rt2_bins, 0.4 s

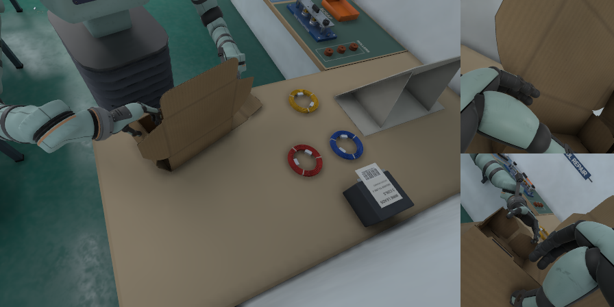R 486 -111 142, -1 34 -94, -4 94 34, 37, tips 13 14 105, 18 64 105, 3 64 105. L 463 112 75, 8 -99 -14, -99 -5 -16, 75, tips 20 5 103, 18 -83 106, 4 -83 106. Base. Camera 855 -199 628, -34 38 -86, 61 79 10

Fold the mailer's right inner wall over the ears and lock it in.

0 128 101 136 130 128 128 144 128 128 128 128 128 128 128 128 128 128 129 128 128 128 128 12 128 127 129 128 128 128 128 128 128 128 128 128
